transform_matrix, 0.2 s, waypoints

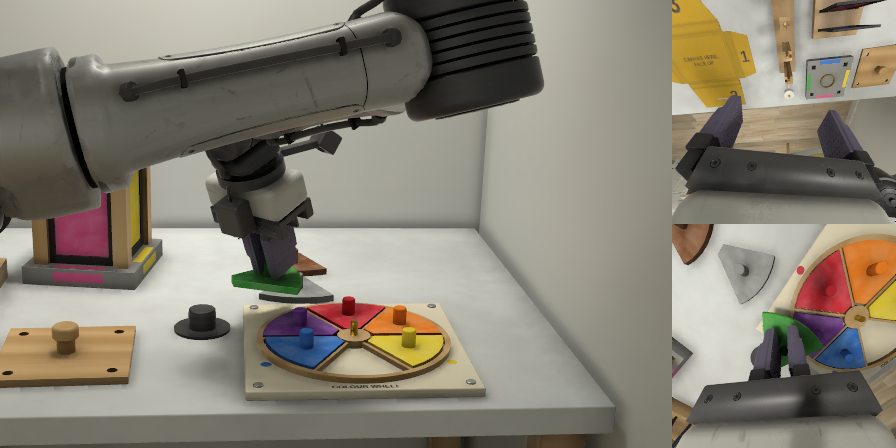R 321 -566 78, 18 -29 -94, -86 -52 0, 12. L 443 -68 288, 0 -2 -100, -52 -85 1, 94. Camera -666 -247 420, 89 -35 -28, -36 -93 3
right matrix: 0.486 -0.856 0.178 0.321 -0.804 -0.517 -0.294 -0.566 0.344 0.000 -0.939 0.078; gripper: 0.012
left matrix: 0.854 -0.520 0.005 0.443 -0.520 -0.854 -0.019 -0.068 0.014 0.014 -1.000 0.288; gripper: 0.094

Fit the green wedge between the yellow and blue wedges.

right matrix: -0.019 -1.000 -0.007 0.269 -0.941 0.020 -0.337 -0.582 0.337 0.001 -0.941 0.079; gripper: 0.000
left matrix: 0.854 -0.520 0.005 0.443 -0.520 -0.854 -0.018 -0.068 0.014 0.013 -1.000 0.288
